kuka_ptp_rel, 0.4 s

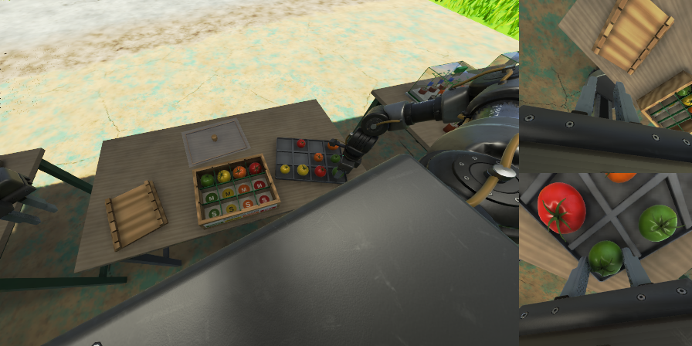R joints 81 80 -126 109 -47 -15 -101, 302 -535 41, 0 0 -100, 56 -83 0, 48. L joints 123 51 -124 117 -74 15 -5, 460 370 308, 0 0 -100, 40 -92 0, 26. Torso joints 850. Base. Head -28 59. Camera 110 -31 710, 45 -23 -86, -46 -89 0

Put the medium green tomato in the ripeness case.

R: PTP_REL {A1 2.37, A2 1.86, A3 1.47, A4 2.11, A5 -4.00, A6 0.16, A7 0.67}
R: GRIP(45.1)
L: PTP_REL {A1 0.03, A2 0.06, A3 0.00, A4 0.07, A5 -0.01, A6 -0.02, A7 0.01}
